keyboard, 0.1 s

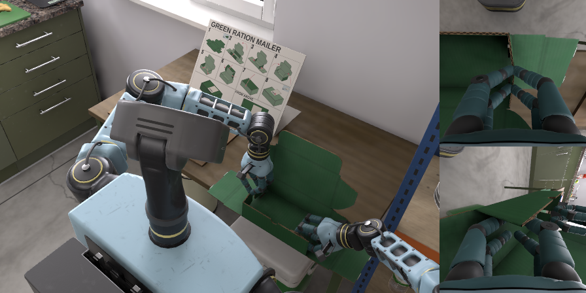R 235 928 664, -61 62 49, -48 -79 39, 4, tips 19 -10 131, 19 10 131, -19 9 131, -19 -10 131. L 114 889 797, 1 100 0, -78 0 62, 0, tips 18 5 130, 19 -4 130, -19 -7 131, -19 2 129. Base. Camera 1815, 1 68 74, 100 -1 0

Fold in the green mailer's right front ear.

R> d12 s11
